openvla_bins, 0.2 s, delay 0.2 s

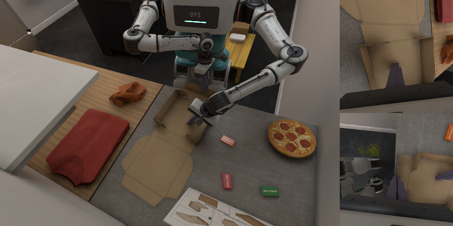R 181 -126 954, 11 67 73, -53 67 -53, 2. L 99 46 887, -31 33 89, -80 -60 -5, 0. Base. Camera 770, -11 -58 -81

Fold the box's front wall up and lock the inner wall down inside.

123 125 115 135 130 125 1 128 128 128 128 128 128 0 128 128 128
